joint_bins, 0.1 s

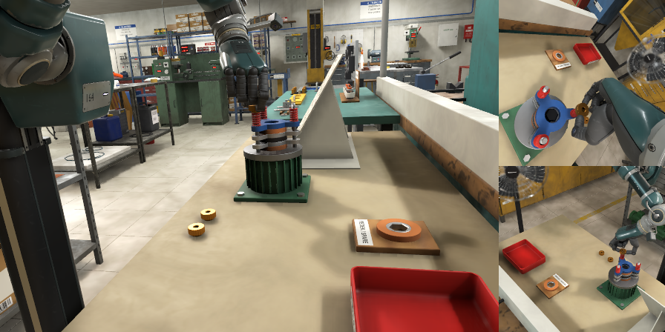R joints 129 21 -123 116 99 -94 150, 456 -91 169, 0 0 -100, 35 -94 0, 12, tips 17 28 106, 18 65 107, 6 44 72, -10 40 63, -21 40 58. Torso joints 610. Base. Camera 484 -772 264, -6 96 -28, 100 5 -7

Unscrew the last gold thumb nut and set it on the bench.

130 138 128 141 108 140 100 0 128 127 129 128 129 130 128 128 127 128 128 127 128 128 128 128 128 128 128
